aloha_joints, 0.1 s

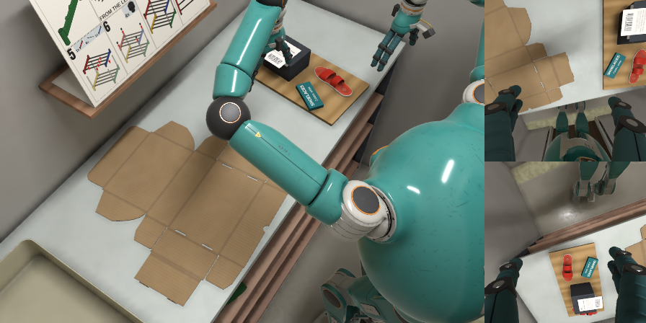R joints 106 87 -42 124 120 -110 -20, 361 -250 275, 0 0 -100, 0 100 0, 126, tips 0 -75 146, 12 74 147, -12 74 147. L joints 125 51 -64 83 -73 110 -25, 510 95 301, 0 0 -100, 0 -100 0, 126, tips 0 75 145, 12 -74 147, -12 -74 147. Torso joints 408. Base. Camera -148 716 1195, 44 -36 -82, -63 -78 0
[2.190, 0.895, -1.116, 1.451, -1.278, 1.917, -0.439, 1.00, 0.000, 0.075, 0.145, 0.012, -0.074, 0.147, -0.012, -0.074, 0.147, 1.846, 1.517, -0.741, 2.162, 2.097, -1.916, -0.344, 1.00, 0.000, -0.075, 0.146, 0.012, 0.074, 0.147, -0.012, 0.074, 0.147, 0.408, 0.000, 0.000, 0.000]

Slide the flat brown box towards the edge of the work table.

[2.190, 0.901, -1.114, 1.458, -1.276, 1.917, -0.437, 1.00, 0.000, 0.075, 0.145, 0.012, -0.074, 0.147, -0.012, -0.074, 0.147, 1.853, 1.513, -0.741, 2.164, 2.100, -1.918, -0.335, 1.00, 0.000, -0.075, 0.146, 0.012, 0.074, 0.147, -0.012, 0.074, 0.147, 0.408, -0.001, 0.002, 0.003]
